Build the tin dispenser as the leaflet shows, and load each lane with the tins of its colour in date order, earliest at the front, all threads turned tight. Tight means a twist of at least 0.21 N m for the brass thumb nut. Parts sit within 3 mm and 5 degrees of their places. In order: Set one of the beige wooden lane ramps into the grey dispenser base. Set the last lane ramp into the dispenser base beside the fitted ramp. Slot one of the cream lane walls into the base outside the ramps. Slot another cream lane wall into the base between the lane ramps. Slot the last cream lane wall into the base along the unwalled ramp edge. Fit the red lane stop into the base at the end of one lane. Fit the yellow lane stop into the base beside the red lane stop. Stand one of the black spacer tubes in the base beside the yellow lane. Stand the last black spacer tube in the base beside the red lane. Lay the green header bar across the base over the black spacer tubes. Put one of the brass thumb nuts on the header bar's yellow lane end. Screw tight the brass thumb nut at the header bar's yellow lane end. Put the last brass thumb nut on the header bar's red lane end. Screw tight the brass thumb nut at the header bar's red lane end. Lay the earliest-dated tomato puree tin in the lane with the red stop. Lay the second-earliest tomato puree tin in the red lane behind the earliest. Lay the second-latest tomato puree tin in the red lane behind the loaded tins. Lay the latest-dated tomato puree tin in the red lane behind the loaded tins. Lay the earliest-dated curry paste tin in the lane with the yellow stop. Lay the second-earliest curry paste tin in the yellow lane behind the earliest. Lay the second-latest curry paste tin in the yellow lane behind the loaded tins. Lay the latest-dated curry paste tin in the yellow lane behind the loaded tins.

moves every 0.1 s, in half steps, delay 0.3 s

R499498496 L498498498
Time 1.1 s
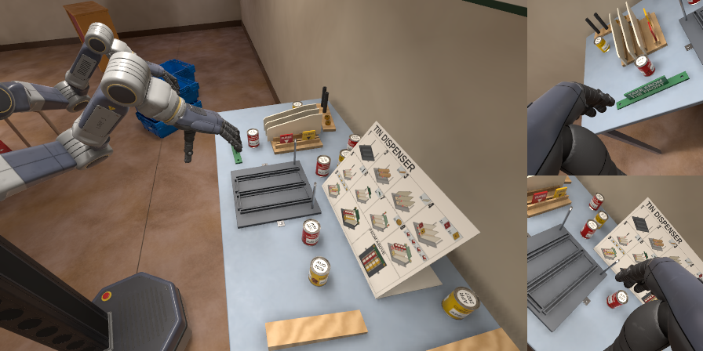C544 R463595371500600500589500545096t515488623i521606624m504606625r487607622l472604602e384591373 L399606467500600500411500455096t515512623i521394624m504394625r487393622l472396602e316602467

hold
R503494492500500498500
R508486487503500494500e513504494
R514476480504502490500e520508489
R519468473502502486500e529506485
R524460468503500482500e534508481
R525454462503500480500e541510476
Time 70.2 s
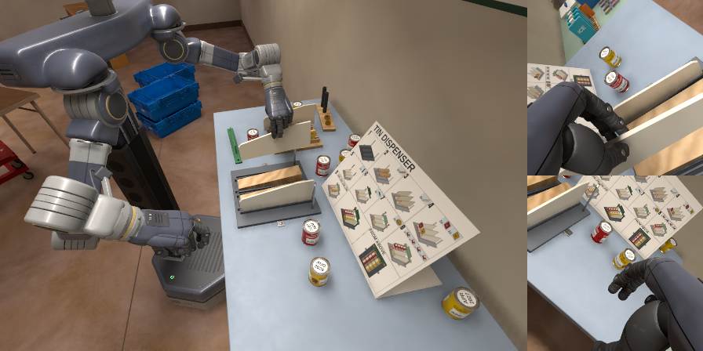C544 R451619320499600500593501537059t515510624i524583625m507583625r490540566l479539559e384623335 L501626421507600501481500598002t515465624i524448625m506448625r490458556l478458551e476603515

L495576493498500498500e478536500
L497552504
L499526504
hold
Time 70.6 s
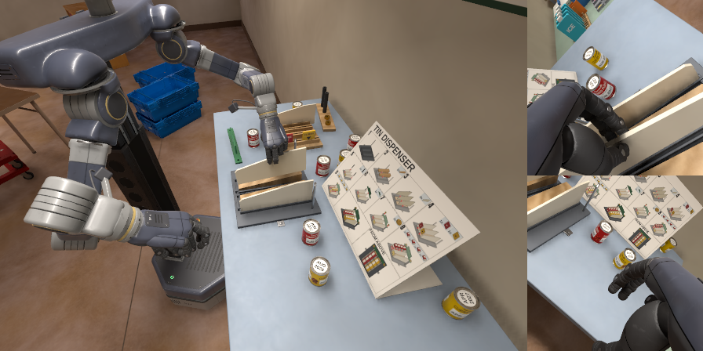C544 R451619320499600500593501537059t515510624i524583625m507583625r490540566l479539559e384623335 L499644413509600502481500598002t515465624i524448625m506448625r490458556l478458551e473611511

hold
hold
hold
L497498504
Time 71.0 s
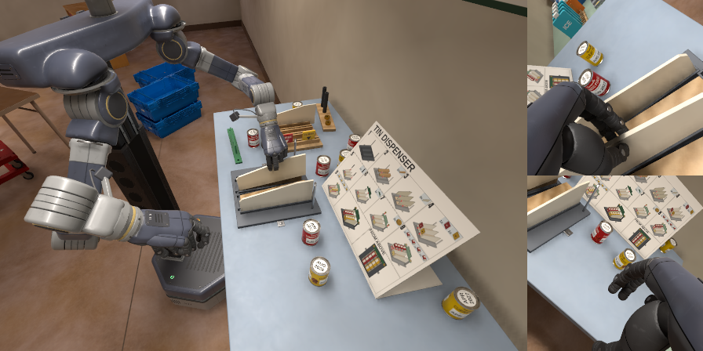C544 R451619320499600500593501537059t515510624i524583625m507583625r490540566l479539559e384623335 L499647413509600502481500598002t515465624i524448625m506448625r490458556l478458551e471613511

L497498506
hold
hold
hold
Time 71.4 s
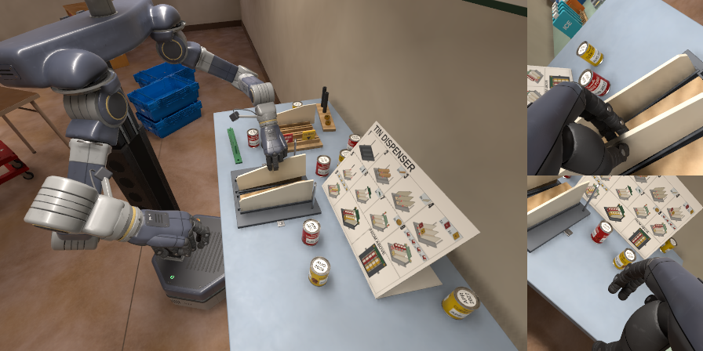C544 R451619320499600500593501537059t515510624i524583625m507583625r490540566l479539559e384623335 L499647413509600502481500598002t515465624i524448625m506448625r490458556l478458551e471613512

L500498502498500500500
L500498502496502497500
L500500502494502497500
L498500502494502497500
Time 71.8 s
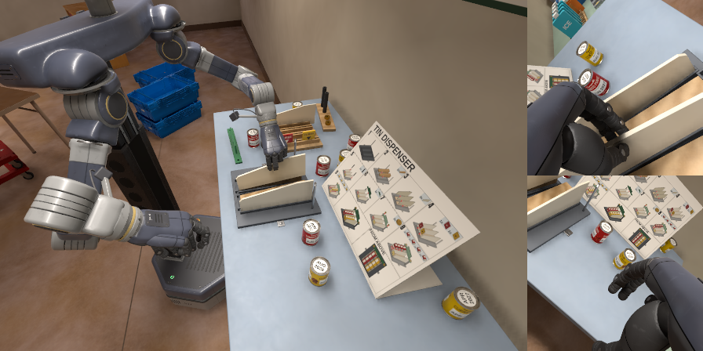C544 R451619320499600500593501537059t515510624i524583625m507583625r490540566l479539559e384623335 L499647413509600501481501598002t515465624i524448625m506448625r490458556l478458551e471613512

L498500502496502497500
L498504502
L498508502
L498510502
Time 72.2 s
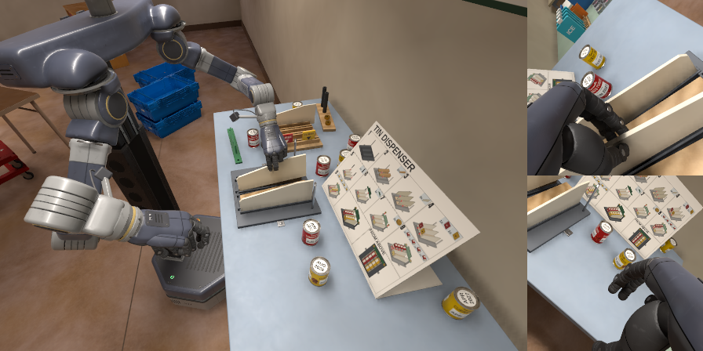C544 R451619320499600500593501537059t515510624i524583625m507583625r490540566l479539559e384623335 L499648413511599498482504598002t515465624i524448625m506448625r490458556l478458551e469615513

L498506500
L501502496t500488496i499505498r500499500
L500500498
L497500506
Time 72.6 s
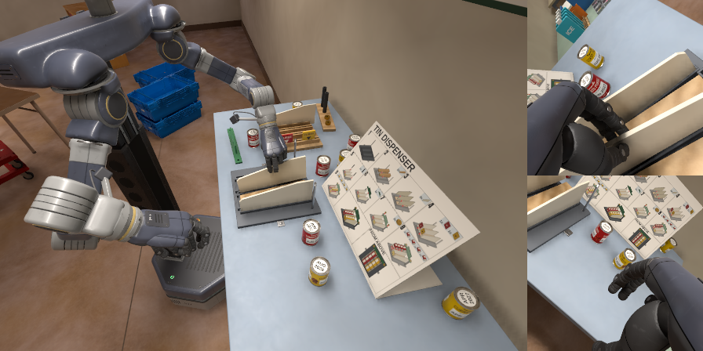C544 R451619320499600500593501537059t515510624i524583625m507583625r490540566l479539559e384623335 L499650413511599498483504598002t515465624i524448625m506448625r490458556l478458551e469616513

L496500511
L496500513
L495502507
L496504497498502502500
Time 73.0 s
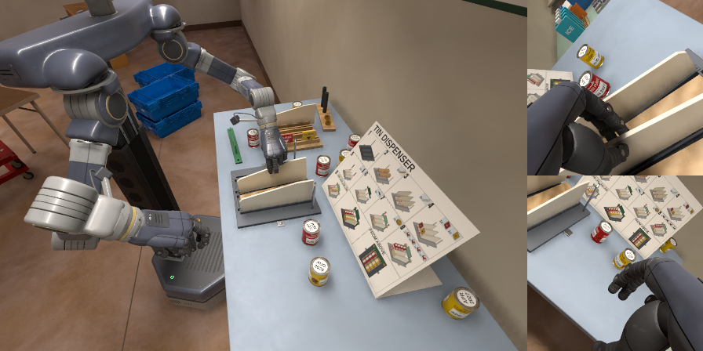C544 R451619320499600500593501537059t515510624i524583625m507583625r490540566l479539559e384623335 L499651413511599497482504598002t515465624i524448625m506448625r490457556l478458551e468616513

L497506495499502504500
L496508499499500506500
L498508502499500506500
L502508502499500506500
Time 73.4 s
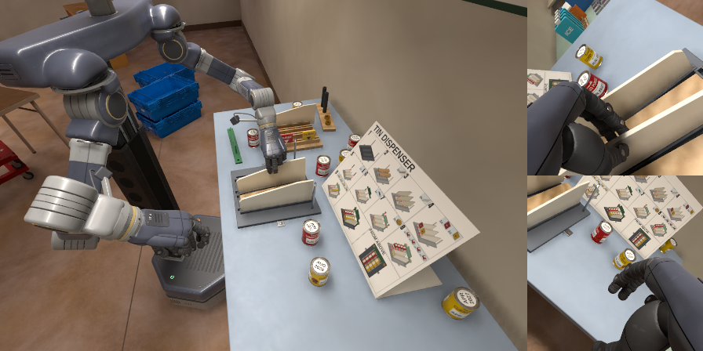C544 R451619320499600500593501537059t515510624i524583625m507583625r490540566l479539559e384623335 L498652413510599497483505598002t515464624i524448625m506448625r490457556l478458551e468617513

L504506503497500506500
L504506503497500506500
L503508505499500504500
L503510505499500504500
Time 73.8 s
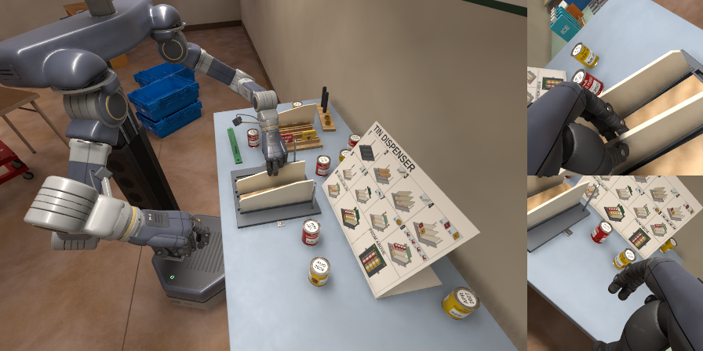C544 R451619320499600500593501537059t515510624i524583625m507583625r490540566l479539559e384623335 L499654413505600496483505598002t515464624i524448625m506448625r490457556l478458551e467618513

L502506502
hold
hold
Lt500489497i498505498
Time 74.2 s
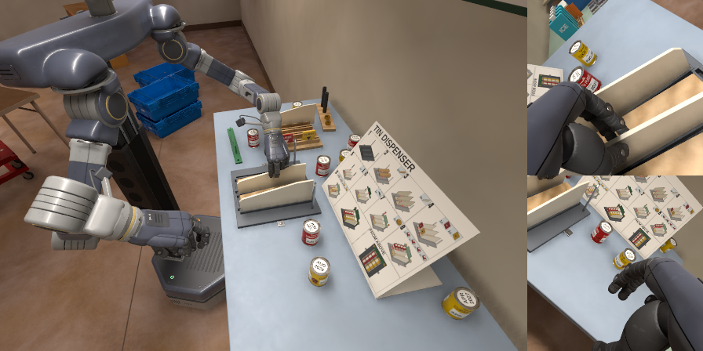C544 R451619320499600500593501537059t515510624i524583625m507583625r490540566l479539559e384623335 L499656413502600495483505598001t515464624i524448625m506448625r490457556l478458551e467618512

Lt500495499i499502499m500503499
Lt500501500i500499500m500499500
Lt500502500i501498500m500498500
Lt500503500i500497500m500497500
Lt500503500i500496500m500496500
Lt500508500i500488500m500488500r500501502l500501502
Lt500513500i500486500m500483500r500503504
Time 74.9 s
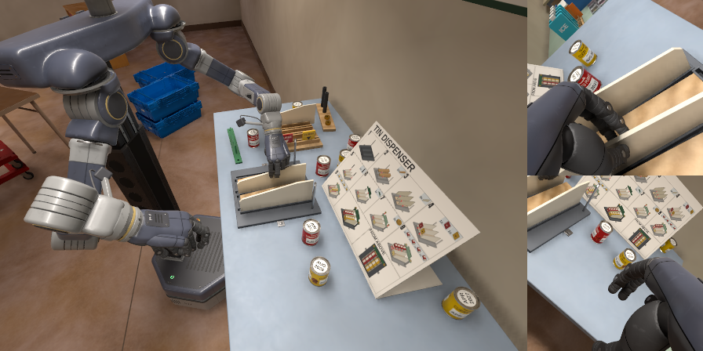C544 R451619320499600500593501537059t515510624i524583625m507583625r490540566l479539559e384623335 L499656413502600495483505598006t515467624i524446625m506446625r490457556l478458551e467618512

Lt500509500i500486500r500502506l501502505
Lr500501504l501503504
Lr500500503l501502505
Lr500500502l501501504
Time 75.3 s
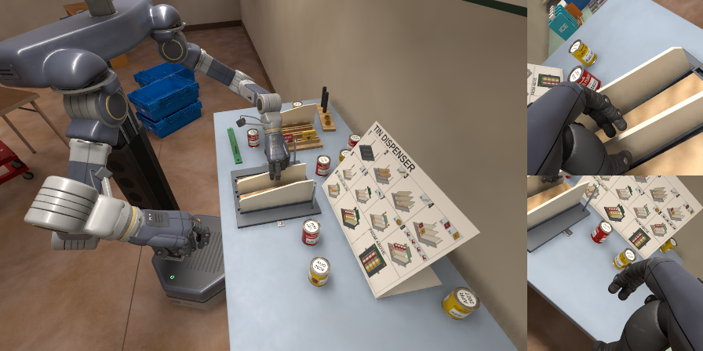C544 R451619320499600500593501537059t515510624i524583625m507583625r490540566l479539559e384623335 L499656413502600495483505598031t515478624i524432625m506430625r490460560l478459553e467618512

Lr500500502
Lr500500502
Lr500500502l500500501
L498484502r500500502
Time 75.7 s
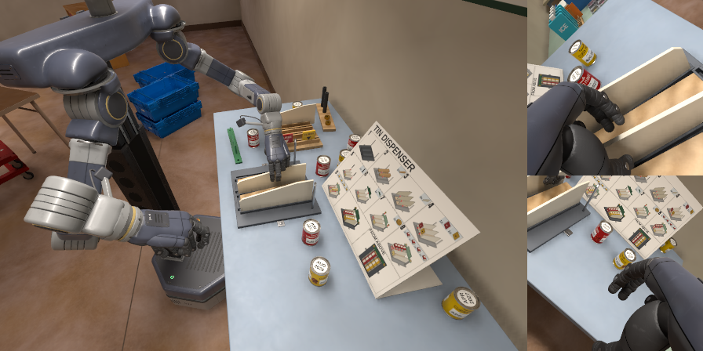C544 R451619320499600500593501537059t515510624i524583625m507583625r490540566l479539559e384623335 L499656413502600495483505598035t515478624i524428625m506428626r490460564l479461559e467618512

L497460504e516480503
L501448518e516474515
L506448546
L514462573502498500500
L520480595
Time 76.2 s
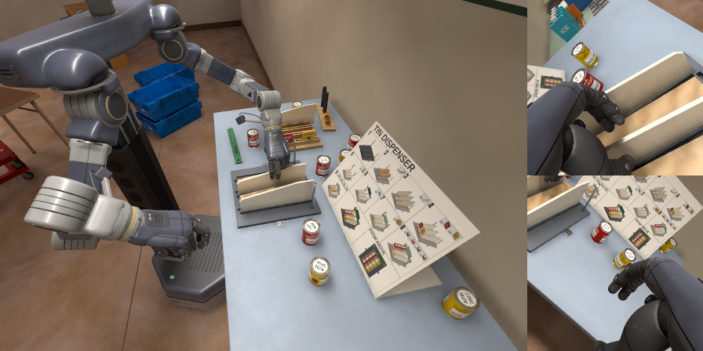C544 R451619320499600500593501537059t515510624i524583625m507583625r490540566l479539559e384623335 L499650414502600495483505598035t515478624i524428625m506428626r490460566l479461560e469615514

L521492605
L520496607502500502500e460498558
L520498607e462494554
L521498605e461496548
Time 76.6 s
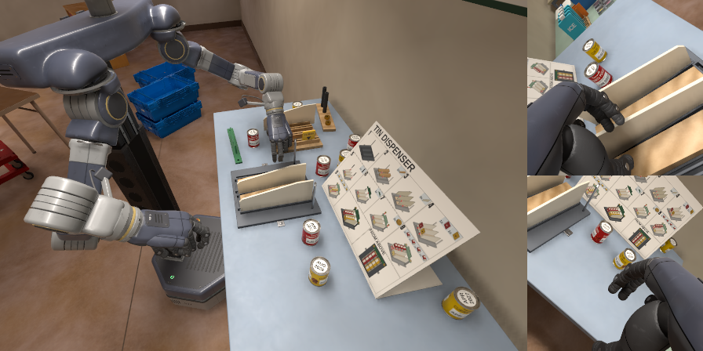C544 R451619320499600500593501537059t515510624i524583625m507583625r490540566l479539559e384623335 L503644431502600496482505598035t515478624i524428625m506428626r490460566l479461560e462615526

L523498605502500500500e465496541
L523498605e467492537
L521496605502500500500e470490533
L521496605e475488528
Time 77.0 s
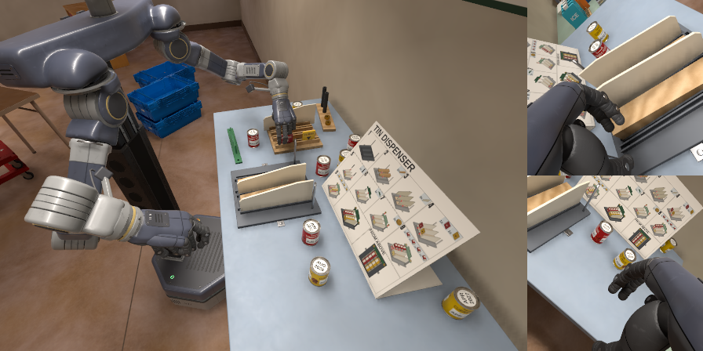C544 R451619320499600500593501537059t515510624i524583625m507583625r490540566l479539559e384623334 L508643454501600496482504598035t515478624i524428625m506428626r490460566l479461560e453614537

L521498605504500503500e480486525
L521498605e484482524
L521498605e486482522
L523496605502498500500e491480519
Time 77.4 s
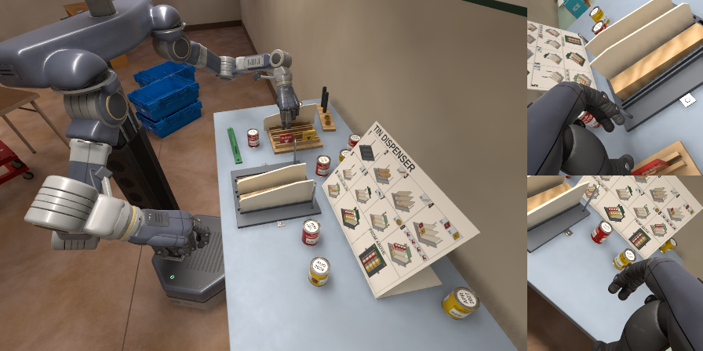C544 R451619320499600500593501537059t515510624i524583625m507583625r490540566l479539559e384623334 L513643478501600497482503598035t515478624i524428625m506428626r490460566l479461560e447612544

L521498603e497478516
L520498599502500500500e502476514
L515504578e505482509
L510512548
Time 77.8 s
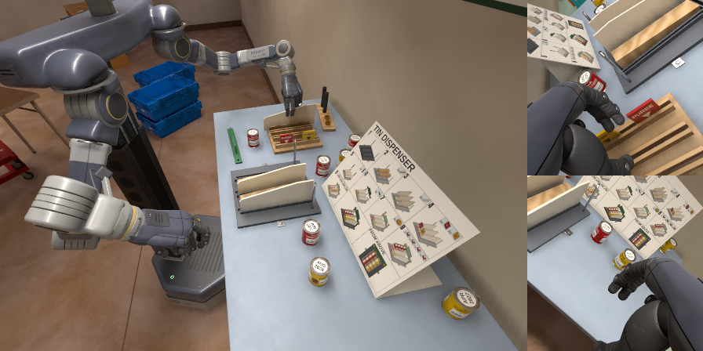C544 R451619320499600500593501537059t515510624i524583625m507583625r490540566l479539559e384623334 L518642501500600498481502598035t515478624i524428625m506428626r490460566l479461560e444607548

L504512523502500500500
L499506508
hold
hold
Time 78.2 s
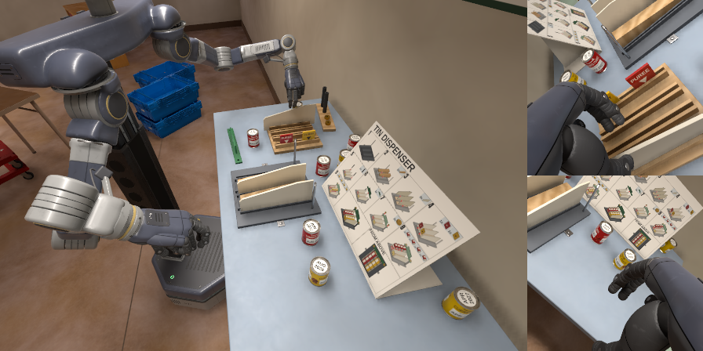C544 R451619321499600500593501537059t515510624i524583625m507583625r490540566l479539559e384623334 L521644516500600499481501598035t515478624i524428625m506428626r490460566l479461560e445605549

L498498500
hold
hold
L498498498
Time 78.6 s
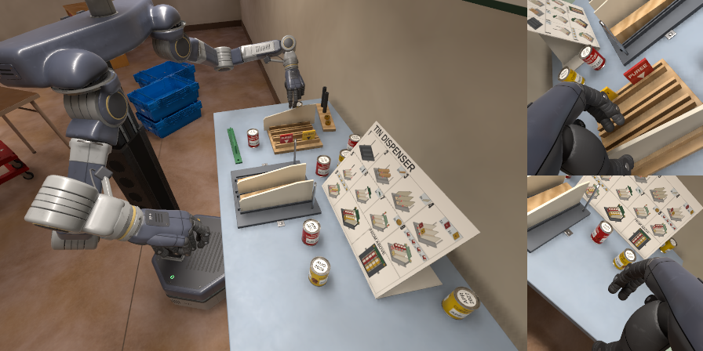C544 R451619320499600500593501537059t515510624i524583625m507583625r490540566l479539559e384623334 L521645517500600500481500598035t515478624i524428625m506428626r490460566l479461560e445605549

L499498496
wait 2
L498502502i500501500m500501500
L500512502t500496500i500505500m500505500
L500524500
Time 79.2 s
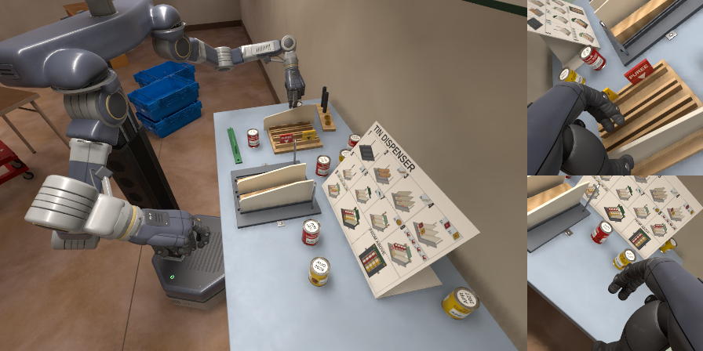C544 R451619320499600500593501537059t515510624i524583625m507583625r490540566l479539559e384623334 L521644516500600500481500598035t515478624i524428625m506428626r490460566l479461560e445605549

L498530498t500496500i500505500m500505500
L498532500t500496500i500505500m500506500
L500530502500500498500i500505500
L498524500t500497500i500505500m500506500
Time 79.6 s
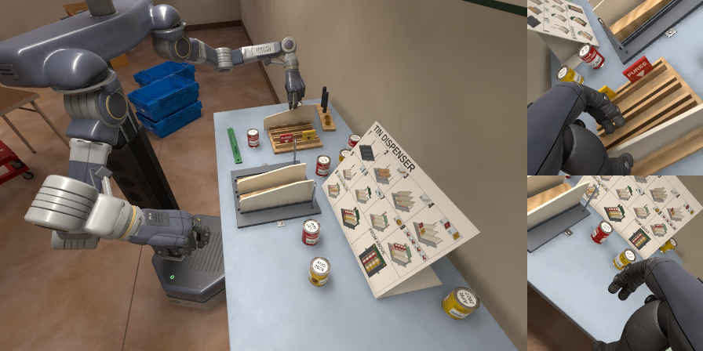C544 R451619320499600500593501537059t515510624i524583625m507583625r490540566l479539559e384623334 L521648516500600500481500598028t515475624i524432625m506432626r490460566l479461560e445607548

L498512500t500496500i500505500m500506500
Li500505500m500506500
Lt500496500i500505500m500506500
Lt500496500i499506500m500506500
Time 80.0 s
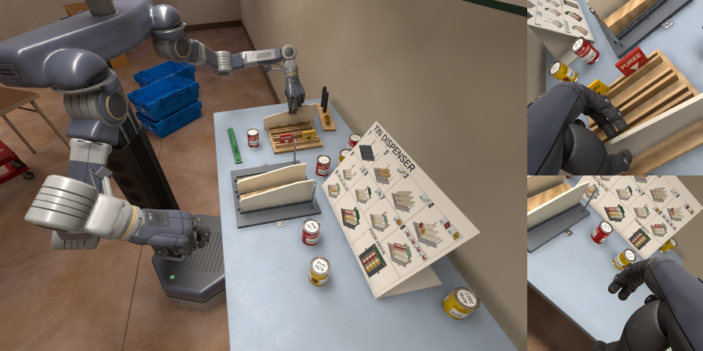C544 R451619320499600500593501537059t515510624i524583625m507583625r490540566l479539559e384623334 L521654516500600500481500598019t515472624i524438625m506439626r490460566l479461560e444610547

Lt500496500i499506500m500506500
Lt500496500i500506499
Lt500496500m500501499
Lt500496499i500502499m500503498
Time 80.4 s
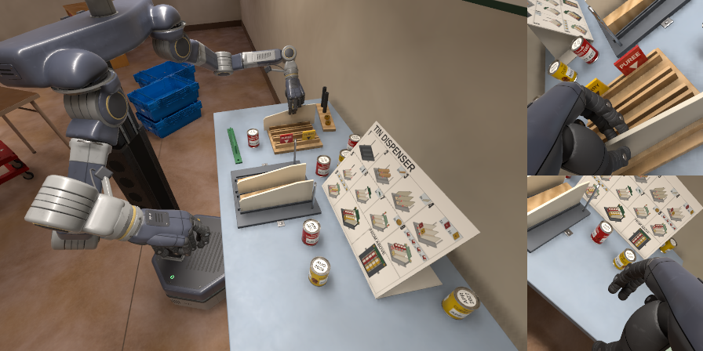C544 R451619320499600500593501537059t515510624i524583625m507583625r490540566l479539559e384623334 L521654516500600500481500598007t515467624i524444626m506446626r490460566l479461560e444610547

Lt501491497i499503499m500505497r500500498l500499498
Lt501487496i498505498m499507497r500500497l501500497
hold
Li498507498m499508497r500500497l501499497
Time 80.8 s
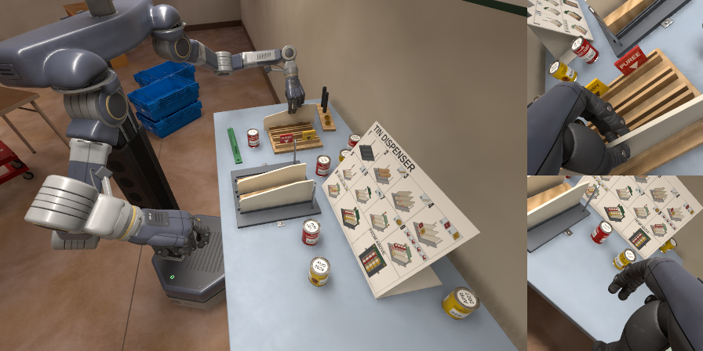C544 R451619320499600500593501537059t515510624i524583625m507583625r490540566l479539559e384623334 L521654516500600500481500598003t515466625i524448625m506447626r490460566l479461560e444610547

L498494502r500500497l501499497
L498474502t502488496m500508496
L498450500m500507496r500500497l500500498e506476513
L495424495e507466517
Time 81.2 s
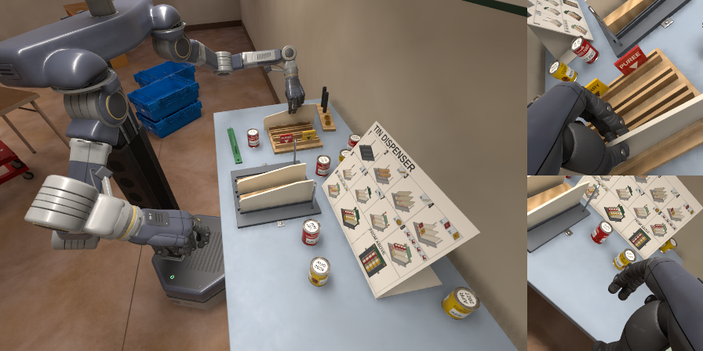C544 R451619320499600500593501537059t515510624i524583625m507583625r490540566l479539559e384623334 L521654516500600500481500598002t515465624i524448625m506448626r490460562l479460556e444609547

L491406484500500498500t501487496r500499497l500500498e508466515
L483412457e506474511
L475430431500500498500
L470450414r500499498l500499499
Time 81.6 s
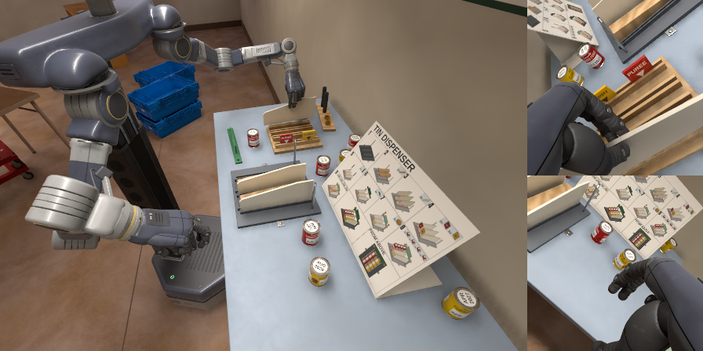C544 R451619321499600500593501537059t515510624i524583625m507583625r490540566l479539559e384623335 L521642515501600500481500598001t515465624i524449626m507449626r490460559l479460554e445603550

L467464405500500498500
L466474403500500498500e512506490
L464478403500500498500r499499499l500499499e518500489
L464478401500500498500e525498486
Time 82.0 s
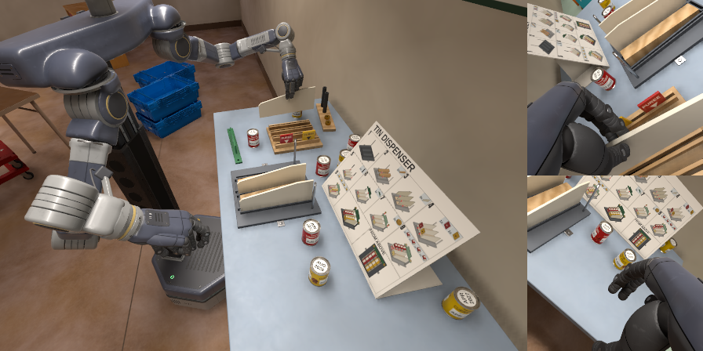C544 R451619320499600500593501537059t515510624i524583625m507583625r490540566l479539559e384623334 L516628499502600501481500598001t515465624i524448626m507449626r490459557l479459552e446603550

L464478401498500498500e532496481
L464480403498500498500e538492478
L464480403500500498500e543490473
L466480403501500496500e550486466
